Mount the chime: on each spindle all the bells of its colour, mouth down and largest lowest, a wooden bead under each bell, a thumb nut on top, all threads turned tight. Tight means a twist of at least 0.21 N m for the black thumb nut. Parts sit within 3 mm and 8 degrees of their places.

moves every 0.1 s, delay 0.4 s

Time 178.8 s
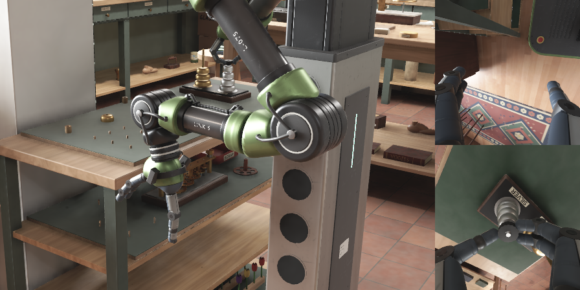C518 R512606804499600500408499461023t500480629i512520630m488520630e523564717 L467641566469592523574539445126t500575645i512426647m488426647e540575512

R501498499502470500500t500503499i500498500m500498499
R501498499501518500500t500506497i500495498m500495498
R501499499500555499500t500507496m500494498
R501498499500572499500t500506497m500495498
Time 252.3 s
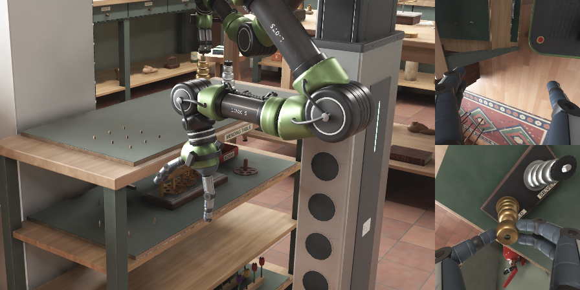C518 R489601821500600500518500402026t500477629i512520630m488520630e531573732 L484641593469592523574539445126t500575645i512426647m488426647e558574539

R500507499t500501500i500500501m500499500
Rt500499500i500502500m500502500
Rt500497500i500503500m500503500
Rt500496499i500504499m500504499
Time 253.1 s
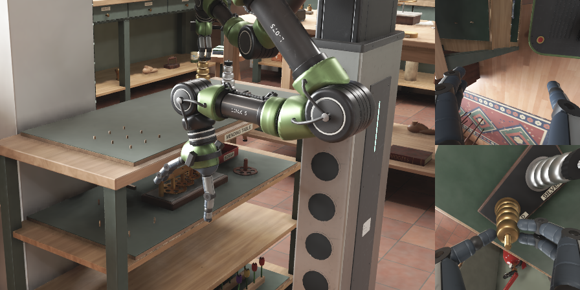C518 R489606820500600500518500402032t500474629i512523631m488523630e532574730 L484641593469592523574539445126t500575645i512426647m488426647e558574539

R501498499
R503491499
R506484497t500503500i500497500m500497500
R513481489t500502499i500498499m500498499
R520484478t500503500i500497500m500498500
R525493460t500503499i500498499m500498499
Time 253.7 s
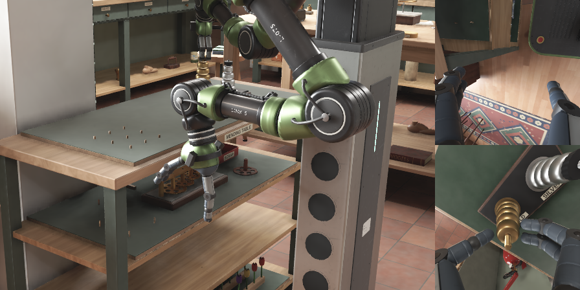C518 R490606821500600500518500402038t500472629i512527631m488527630e532574730 L484641593469592523574539445126t500575645i512426647m488426647e558574539

R527501444t500501501i500499501m500499501
R524509430t500503499i500498499m500498499
R521513423500499500500t500500501i500500501m500500501
R517517419
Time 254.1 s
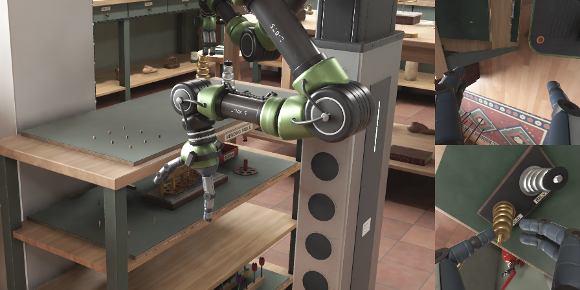C518 R495601815500600500518500402032t500475629i512524630m488524630e535578727 L484641593469592523574539445126t500575645i512426647m488426647e558574539

R516519418
R514522418
R513525418
R512529420
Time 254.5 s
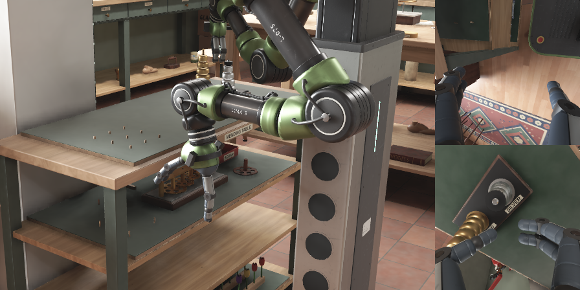C518 R503604792499600501518501402031t500476629i512524631m488524630e543592709 L484641593469592523574539445126t500575645i512426647m488426647e558575539

R512533423
R511536431
R510536441
R509532456
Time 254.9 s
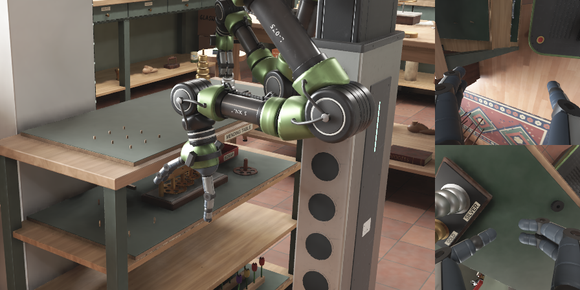C518 R508612766499600501519501402031t500476630i512524631m488524631e553601687 L484641593469592523574539445126t500575645i512426647m488426647e558575539

R507526470
R504517483
hold
hold
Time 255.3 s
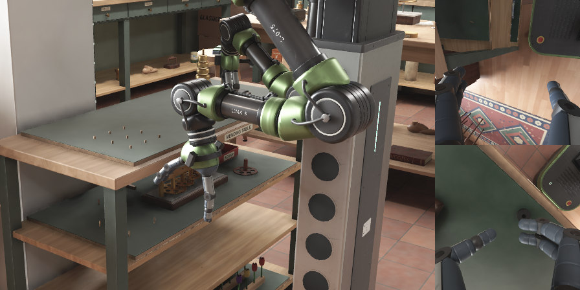C518 R512624746500600501519501402031t500476630i512524631m488524631e567603669 L485641593469592523574539445126t500575645i512426647m488426647e558575539

hold
hold
hold
hold
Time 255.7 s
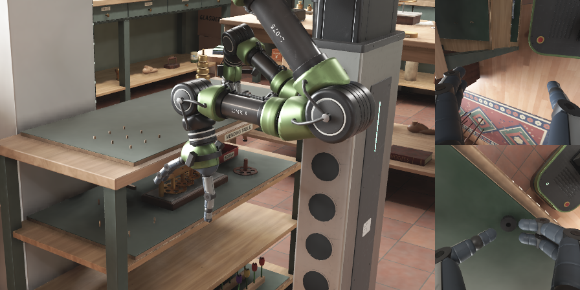C518 R513628742500600500519500402031t500476630i512524631m488524631e570602664 L485641593469592523574539445126t500575645i512426647m488426647e558575539

R500500501
hold
R500501501
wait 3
R500510500
R500519500
R500521500
R500515500t500504500i500495500m500496500
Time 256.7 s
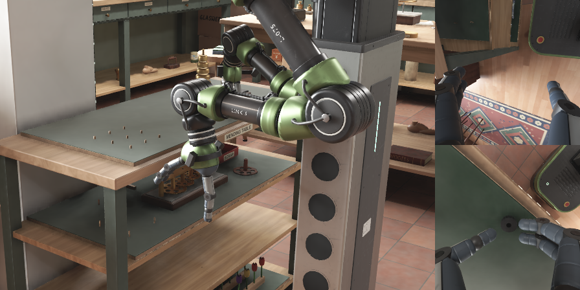C518 R513628742500600500519500402031t500476630i512524631m488524631e570602665 L485641593469592523574539445126t500575645i512426647m488426647e558575539

R500508500t500505500m500495500
R500504500t500505500i500494500m500495500
Rt500505500i500494500m500495500
Rt500501500i500497500m500495500
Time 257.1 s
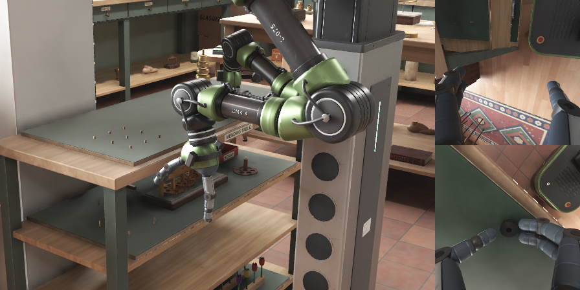C518 R513633742500600500519500402031t500476630i512524631m488524631e571602663 L485641593469592523574539445126t500575645i512426647m488426647e558575539

Rt500502499i500499499m500499499
Rt500504497i500498498m500498498
R500497500t500506497i500497498m500498498
R500491500
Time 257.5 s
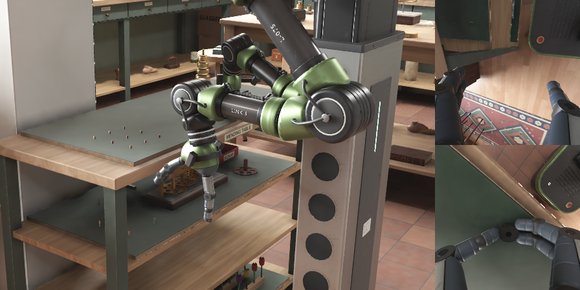C518 R513635742500600500519500402021t500481630i512518631m488519631e572602663 L485641593469592523574539445126t500575645i512426647m488426647e558575539

R499483505m500496499
R497477512
R494470524500500499500i500496498
R490463536
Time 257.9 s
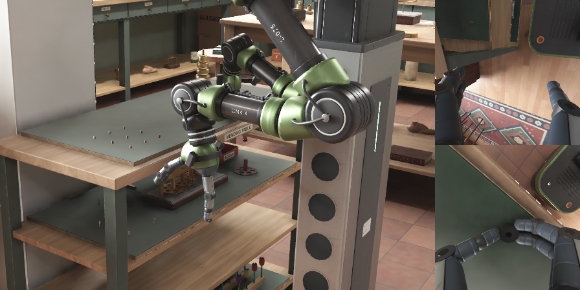C518 R513634742500600500519500402020t500481629i512518631m488519630e571602663 L485641593469592523574539445126t500575645i512426647m488426647e558575539

R487458549
R485455557
R484455562
R484455564
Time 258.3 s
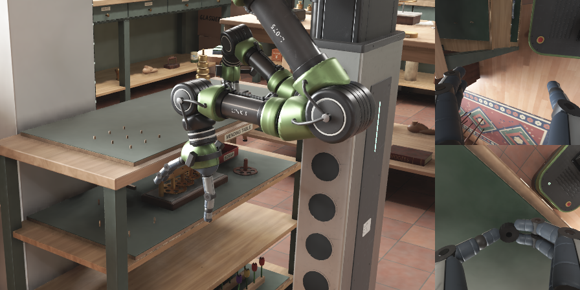C518 R511625749500600500519500402020t500482629i512518631m488518631e565603670 L485641593469592523574539445126t500575645i512426647m488426647e558575539

R483457566
R483459567
R483462568
R483465569
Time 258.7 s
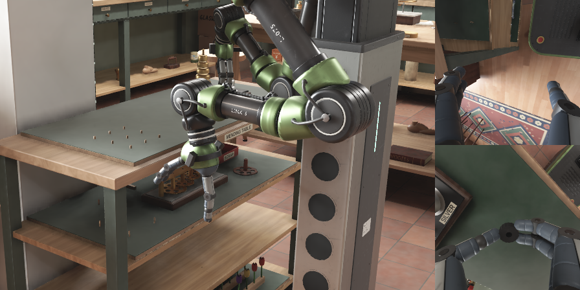C518 R505611768501600500519500402020t500482629i512518630m488518631e551600690 L484641593469592523574539445126t500575645i512426647m488426647e558575539

R482469571
R482473571
R483482567
R485490560
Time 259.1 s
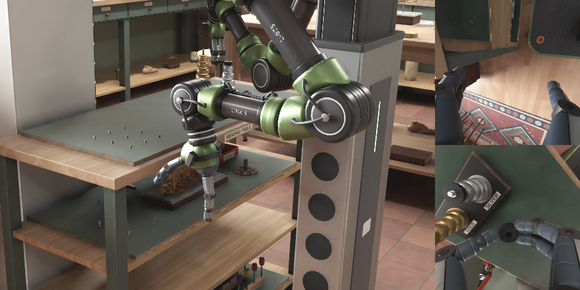C518 R499599790501600499519499402020t500482629i512518630m488518631e540590711 L484641593469592523574539445126t500575645i512426647m488426647e558575539

R488499547
R491504533
R495505518
hold
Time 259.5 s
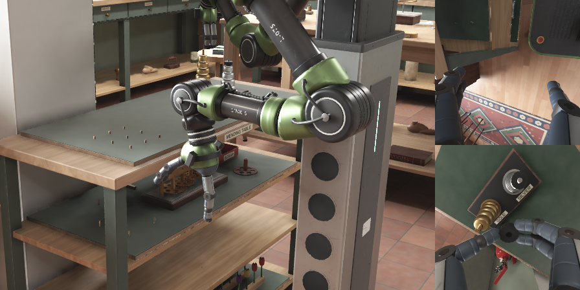C518 R492593812501600499519499402020t500482629i512518630m488518631e532576728 L484641593469592523574539445126t500575645i512426647m488426647e558575539

hold
hold
hold
hold
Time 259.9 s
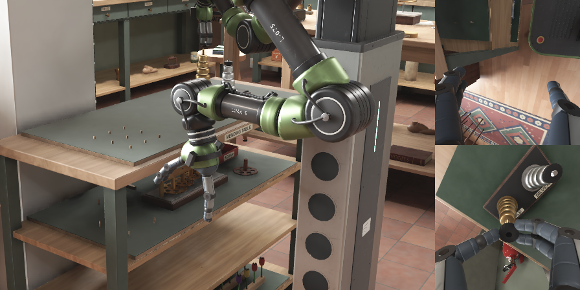C518 R490594821501600500519500402020t500482629i512518630m488518631e531570734 L484641593469592523574539445126t500575645i512426647m488426647e558574539

hold
hold
R500498498
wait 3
R501499498
R501501498500500501500i500497499m500496497
R501503498
R501505498
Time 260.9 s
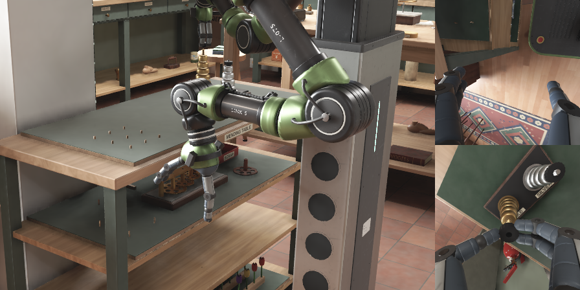C518 R489594821501600500519500402020t500482629i512518630m488518631e531571733 L484641593469592523574539445126t500575645i512426647m488426647e558574539

R500505499
R500505499
R500505499
R500506499
R500506499
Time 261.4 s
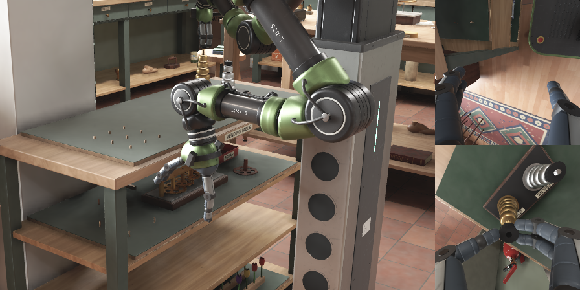C518 R490595821500600500519500402020t500482629i512518631m488518630e531571733 L484641593469592523574539445126t500575645i512426647m488426647e558574539

R501506498
R501506498
R501506498
R500505499
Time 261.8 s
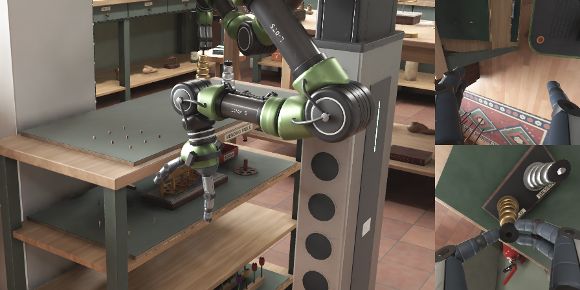C518 R490598821500600500519500402020t500482629i512518631m488518630e531572732 L484641593469592523574539445126t500575645i512426647m488426647e558574539

hold
R500498498
hold
hold
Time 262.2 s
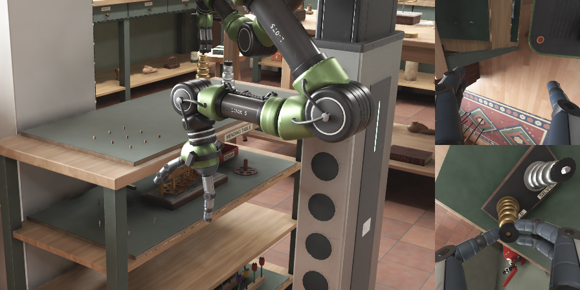C518 R490600821500600500519500402019t500481629i512518631m488518630e532573732 L484641593469592523574539445126t500575645i512426647m488426647e558574539

hold
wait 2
Ri500496499m500497500
hold
hold
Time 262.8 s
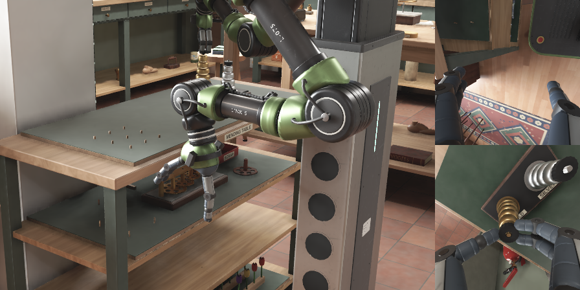C518 R490600821500600500519500402019t500481629i512518631m488518630e532573732 L484641593469592523574539445126t500575645i512426647m488426647e558574539

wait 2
R501499499500522500500t500503499i500498499m500498499
R501500499500544500500t500501500i500499500m500499500
R501500498500561500500t500499500i500501500m500501500
R501500499500568499500
R501500499501570499500
R501498499501571499500
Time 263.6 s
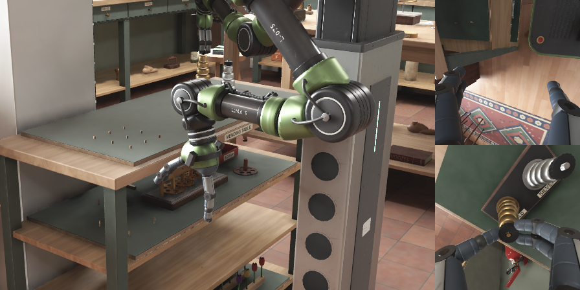C518 R490600821500600499500499400020t500481630i512518631m488518630e530571732 L485641593469592523574539445126t500575645i512426647m488426647e558574539

R501497499501571499500m500499500
R501497499501563499500t500500499i500502500m500501500
R501497499501525499500
R501498499501481499500t500500499
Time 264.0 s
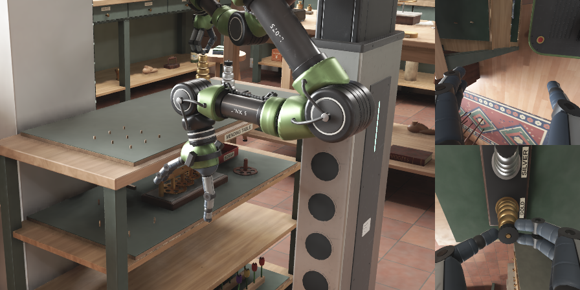C518 R490601820499600499430499428022t500479630i512519631m488519630e523562737 L484641593469592523574539445126t500575645i512426647m488426647e558574539

R500499499500447500500
R500498499500432500500
R501498499501427500500
R501498499502425500500
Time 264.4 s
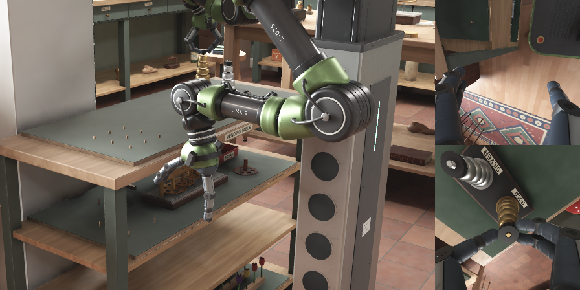C518 R490600821499600500408499460024t500479629i512520631m488520631e520553741 L484641593469592523574539445126t500575645i512426647m488426647e558574539

R501498499502425500500t500500501
R500498500502433500500i500499500
R501498500502472500500t500502499i500497499m500498499
R501499500501517500500t500506497i500495498m500496498
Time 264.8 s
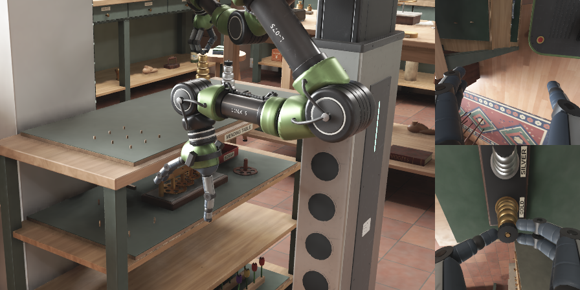C518 R490600820499600498463498407025t500479629i512521631m488520631e526568734 L485641593469592523574539445126t500575645i512426647m488426647e558574539

R501499499500552500500t500509495i500493497m500493497
R501499499500568500500
R501498499501574499500t500507497
R501497499501575499500t500506498i500496499m500495499
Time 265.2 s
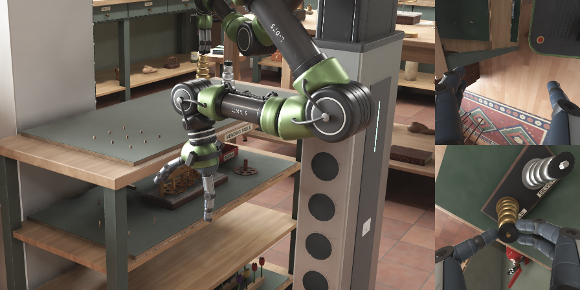C518 R490600821500600499505499400022t500480629i512518630m488519630e530572732 L485641593469592523574539445126t500575645i512426647m488426647e558574539

R501497499501576498500t500505498i500497499
R501498499501568498500t500504498m500497499
R501498499501530498500t500501499i500499499m500499499
R501498499501484498500t500499500i500501500m500501500
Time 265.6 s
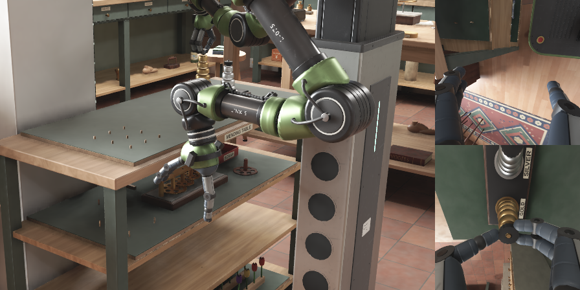C518 R490601821498600499434498425019t500481628i512517630m488518629e524563736 L484641593469592523574539445126t500575645i512426647m488426647e558574539

R501498499500449499500
R501498499500432499500m500501500
R501498499501427500500
R501498499501426500500
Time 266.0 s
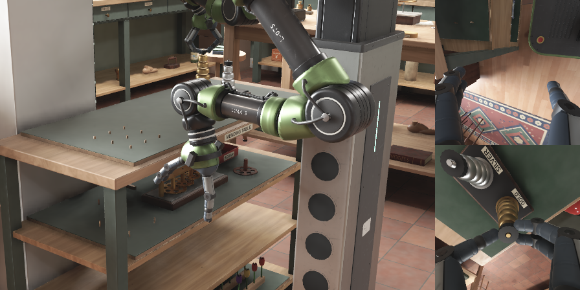C518 R490600821499600500408499460021t500480628i512518630m488518630e520553741 L484641593469592523574539445126t500575645i512426647m488426647e558574539

R501498499501425500500
R501498499502433500500t500499501i500500501m500501501
R501498500502472500500t500503499i500498499m500498499
R501499499501517500500t500506497i500495498m500496498
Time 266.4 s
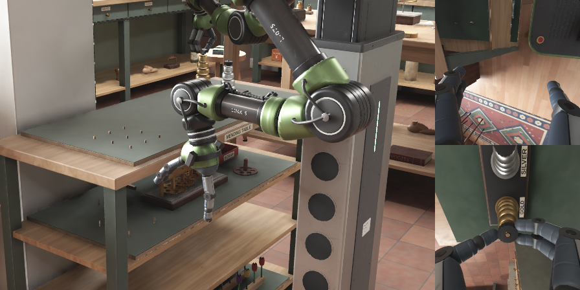C518 R489600821499600499463498407023t500479629i512519630m488519630e526568734 L484641593469592523574539445126t500575645i512426647m488426647e558574539

R501499499500552500500t500509495i500493497m500493497
R500499499500568500500t500507497i500495498m500494498
R501498499501574499500
R501498499501575499500i500496499m500496499
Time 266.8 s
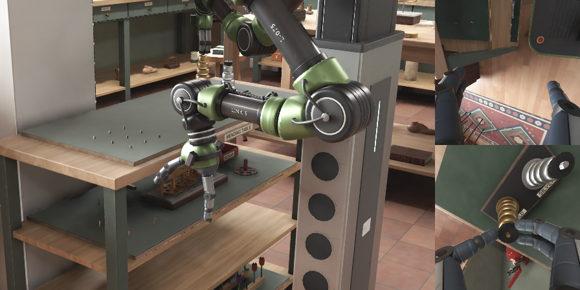C518 R490600821500600499505499400021t500480628i512518630m488518630e530572732 L485641593469592523574539445126t500575645i512426647m488426647e558574539

R501498499501576498500t500505498i500497499
R501498499501569498500t500503499i500498499m500497499
R501497499501530498500t500501500i500499500m500499500
R501498499501484498500t500499500i500501500m500501500
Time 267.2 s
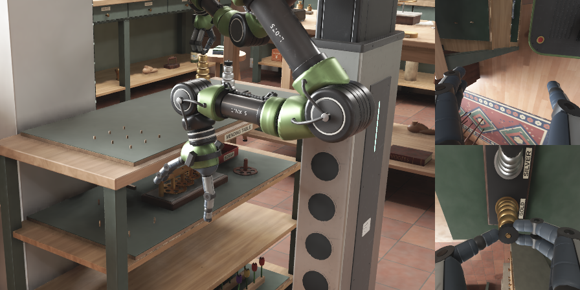C518 R490601821498600499434498425019t500481628i512517630m488517629e524563736 L484641593469592523574539445126t500575645i512426647m488426647e558574539

R501498499500449499500
R501498499500432499500
R501498499501427500500
R501499499501425500500
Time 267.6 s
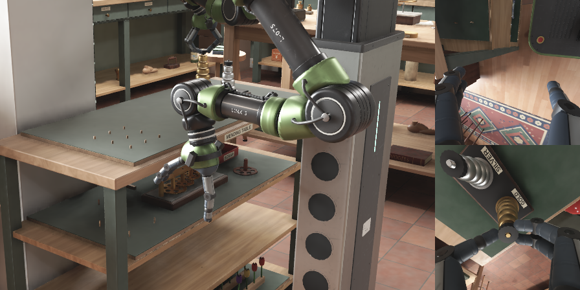C518 R490600821499600500408499460021t500480628i512518630m488518630e520553741 L484641593469592523574539445126t500575645i512426647m488426647e558574539

R501499499501425500500t500501499
R501498500502432500500t500499501i500500501m500501501
R501498500502472500500t500503499i500498499m500498500
R501498499502517500500t500506497i500495498m500496498
